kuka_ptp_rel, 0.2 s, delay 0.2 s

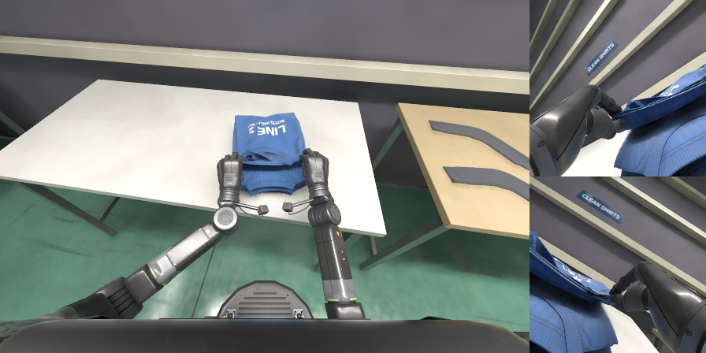R joints -3 -6 -4 101 -56 2 51, 536 -135 108, 88 8 -46, 46 2 89, 0, tips 15 41 125, 22 51 126, 9 54 127, -12 47 122, -27 49 109. L joints 14 22 -49 101 -76 -49 96, 521 88 108, 88 -2 -47, -47 -1 -88, 2, tips 15 -38 124, 21 -56 127, 6 -53 127, -13 -47 122, -27 -49 109. Torso joints 329. Base. Head 0 52. Camera 74 0 612, 60 0 -80, 0 -100 0

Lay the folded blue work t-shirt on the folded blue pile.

R: PTP_REL {A1 -1.10, A2 -0.61, A3 0.44, A4 0.55, A5 -0.05, A6 0.88, A7 -0.48}
L: PTP_REL {A1 -0.75, A2 0.19, A3 -0.19, A4 0.32, A5 -0.79, A6 -0.32, A7 0.46}
L: GRIP(0.0)
